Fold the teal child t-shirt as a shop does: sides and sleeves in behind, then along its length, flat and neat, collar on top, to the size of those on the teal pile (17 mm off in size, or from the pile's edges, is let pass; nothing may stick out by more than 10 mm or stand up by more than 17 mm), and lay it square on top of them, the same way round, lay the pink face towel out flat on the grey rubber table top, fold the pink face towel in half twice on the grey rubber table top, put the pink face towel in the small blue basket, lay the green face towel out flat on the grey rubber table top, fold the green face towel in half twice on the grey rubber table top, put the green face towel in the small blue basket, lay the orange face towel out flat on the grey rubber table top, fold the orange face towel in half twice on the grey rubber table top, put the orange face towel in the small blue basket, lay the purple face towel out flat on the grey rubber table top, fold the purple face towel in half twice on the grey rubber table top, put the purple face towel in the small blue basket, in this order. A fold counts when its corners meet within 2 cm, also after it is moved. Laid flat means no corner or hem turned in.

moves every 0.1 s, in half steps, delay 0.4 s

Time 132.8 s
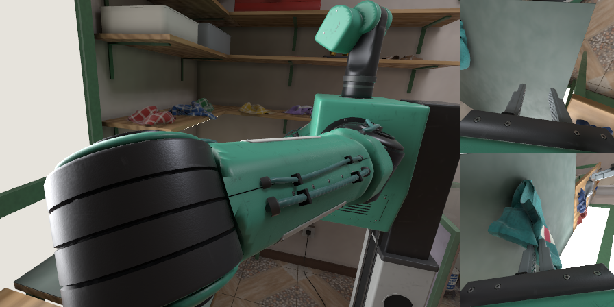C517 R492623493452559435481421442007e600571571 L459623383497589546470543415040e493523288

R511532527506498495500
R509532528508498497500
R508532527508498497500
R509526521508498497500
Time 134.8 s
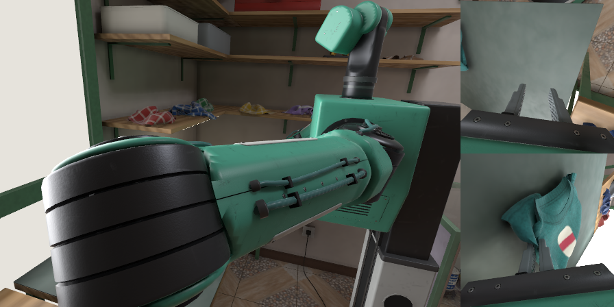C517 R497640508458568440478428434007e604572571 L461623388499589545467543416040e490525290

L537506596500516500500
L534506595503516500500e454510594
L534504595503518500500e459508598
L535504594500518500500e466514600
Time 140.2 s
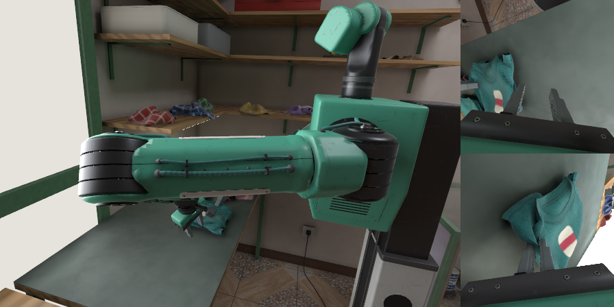C517 R497640509459570442477430432019e603571571 L481628447515589543440542432043e465536342

R518472536522490493500
R521468530524484494500
R516470521519484495500
R511476511514490495500
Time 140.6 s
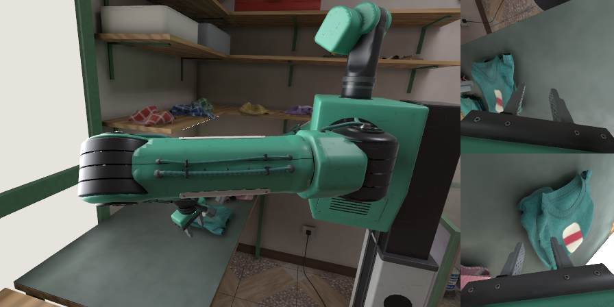C517 R499637515462579451475441423046e603565573 L481628447515589543440542432043e465536342

R507486502508494497500 L500498497
hold
R502498499
hold
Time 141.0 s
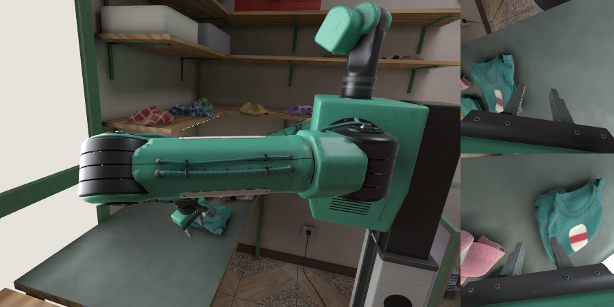C517 R503631522470588462481456412046e604560575 L481628447515589543440542432043e465536342

hold
hold
hold
hold
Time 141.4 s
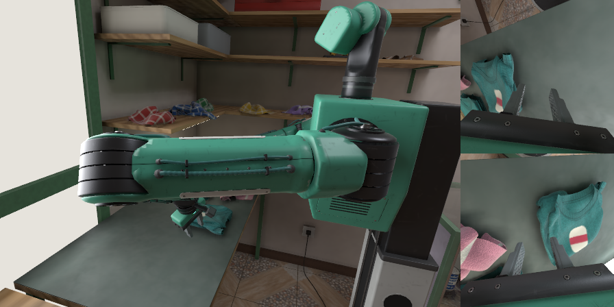C517 R503630523472589463482458411046e604559575 L481628447515589543440542432043e465536342

hold
R504496495506494501500
R505494491510488503497
R510490487514482502500
R512490486518476501500
R511490484521474501500
R512490483521474501500
R512492483518476501500
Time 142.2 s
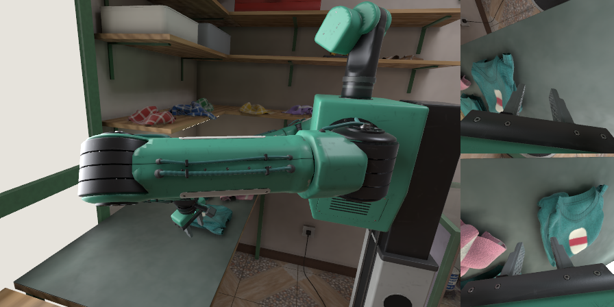C517 R504630523473590465485460410046e604559575 L481628447515589543440542432043e465536342

R511494484518476501496
R511494484521474501500
R511492481521474501500
R511494481518474501500
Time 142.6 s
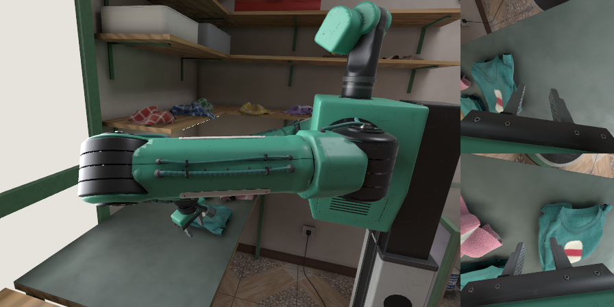C517 R506628519477594474505475403043e601560575 L481628447515589543440542432043e465536342

R509496483518476501500
R508496481520476502500
R508496481520474502496
R508498481521474504500
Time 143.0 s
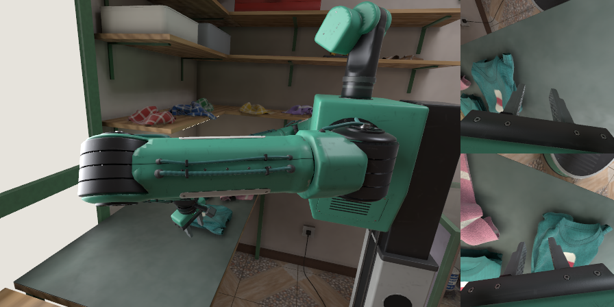C517 R508627517480596483521488403039e598562574 L481628447515589543440542432043e465536342

R507498479521476507500
R507498477520478510500
R506498478519478511500
R504500476517476512500
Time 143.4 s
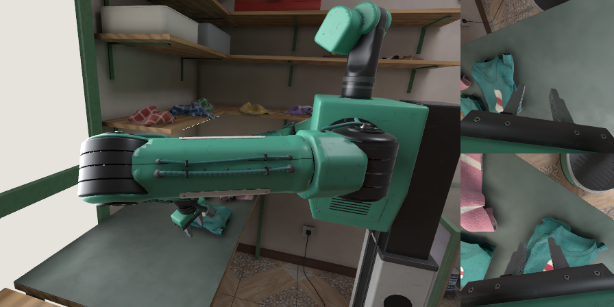C517 R510627513480598493539502408038e594564573 L481628447515589543440542432043e465536342

R503500475518476514497
R503502472518478514497
R503504472518478514500e484516492
R503504472518478514500
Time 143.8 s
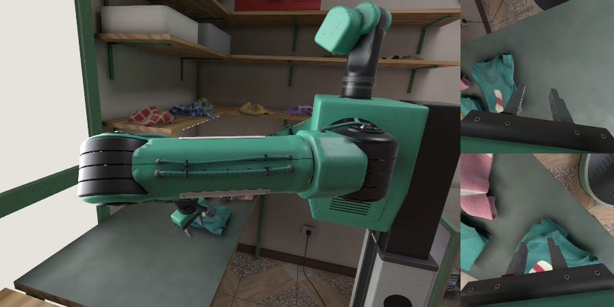C517 R511626509475597504555518418035e590567572 L481628447515589543440542432043e465536342

R503502472518478514500
R505504471518476514500
R505506474518476514500
R505506474518478514500
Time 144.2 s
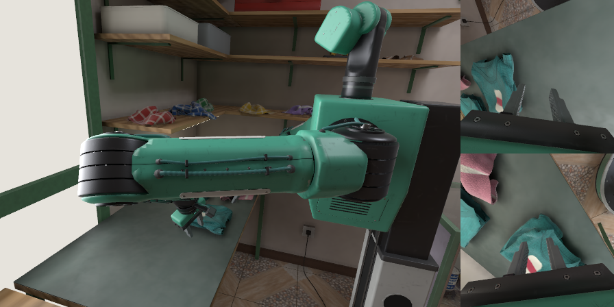C517 R512627503462592513566536434032e588570571 L481628447515589543440542432043e465536342

R505506474518478514497
R506506475518476514497
R507508477518478514500
R508510478516484518500
